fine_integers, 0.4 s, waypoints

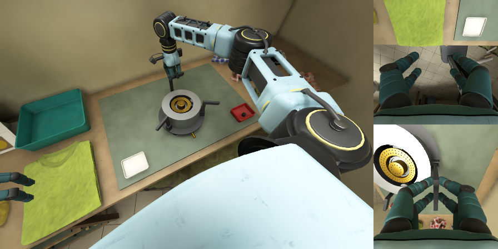R 600 -288 213, -1 -4 -100, 99 -10 0, 3, tips 18 -9 130, 19 10 131, -19 10 131, -19 -10 130. L 348 293 314, 0 -2 -100, -11 -99 2, 62, tips 19 39 131, 19 -39 131, -19 -39 131, -19 39 131. Base. Head -34 59. Camera 111 -37 664, 43 -29 -86, -56 -83 0
60008,-28847,21328,23152,20886,-508,281,1847,-875,13008,1857,1026,13085,-1857,953,13091,-1857,-958,13045,34756,29303,31382,31121,-1710,22,6169,1857,3895,13120,1857,-3894,13086,-1857,-3856,13091,-1857,3853,13073,0,0,0,-5912,10297

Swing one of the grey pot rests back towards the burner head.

58664,-28047,21012,30635,7522,-599,0,1847,1725,11308,1857,-3040,9810,-1857,-3025,9809,-1857,2940,9950,34740,29320,31365,31121,-1710,21,6136,1857,3861,13117,1857,-3845,13144,-1857,-3886,13092,-1857,3886,13074,3,4,3,-5910,10292
